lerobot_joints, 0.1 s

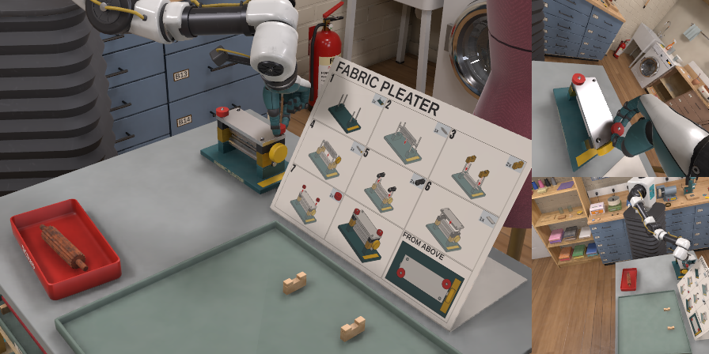R joints 51 30 44 56 -99 -89, 534 -417 112, 0 0 -100, 30 96 0, 18, tips 15 31 123, 24 64 124, 6 64 124, -10 40 63, -21 39 57. Torso joints 457. Base. Camera 434 -1702 786, 5 85 -52, 100 -6 0
{"j1.pos": 50.9, "j2.pos": 30.3, "j3.pos": 43.8, "j4.pos": 56.2, "j5.pos": -99.2, "j6.pos": -88.6, "grip.pos": 18, "thumb_x.pos": 14.9, "thumb_y.pos": 31.2, "thumb_z.pos": 123.3, "index_x.pos": 23.5, "index_y.pos": 63.8, "index_z.pos": 124.3, "middle_x.pos": 6.1, "middle_y.pos": 64.2, "middle_z.pos": 124.1, "ring_x.pos": -9.9, "ring_y.pos": 40.0, "ring_z.pos": 63.1, "little_x.pos": -21.1, "little_y.pos": 39.3, "little_z.pos": 56.6, "t1.pos": 456.9, "forward.pos": 0.0, "left.pos": 0.0, "turn_left.pos": 0.0}

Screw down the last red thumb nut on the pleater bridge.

{"j1.pos": 47.5, "j2.pos": 31.2, "j3.pos": 49.1, "j4.pos": 58.3, "j5.pos": -97.5, "j6.pos": -82.8, "grip.pos": 3, "thumb_x.pos": 16.9, "thumb_y.pos": 47.2, "thumb_z.pos": 118.0, "index_x.pos": 22.5, "index_y.pos": 56.0, "index_z.pos": 122.4, "middle_x.pos": 6.0, "middle_y.pos": 57.2, "middle_z.pos": 121.6, "ring_x.pos": -10.0, "ring_y.pos": 40.1, "ring_z.pos": 61.0, "little_x.pos": -20.2, "little_y.pos": 40.3, "little_z.pos": 54.6, "t1.pos": 456.9, "forward.pos": 0.1, "left.pos": 0.0, "turn_left.pos": 0.0}
